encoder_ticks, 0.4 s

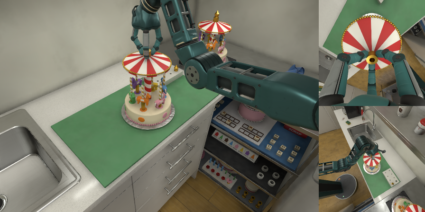R joints 8 69 75 16 -106 166, 654 -53 300, -1 0 -100, -96 -27 1, 22, tips 0 -19 152, 17 10 152, -17 10 152. Torso joints 707. Base. Camera 139 409 654, 52 -54 -66, -71 -71 2
2139,2830,2906,2224,837,3938,22,0,-19,152,17,10,152,-17,10,152,707,0,0,2048

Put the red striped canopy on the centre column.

2142,2807,2922,2222,850,3934,7,0,-11,149,6,4,147,-6,4,147,707,0,0,2048
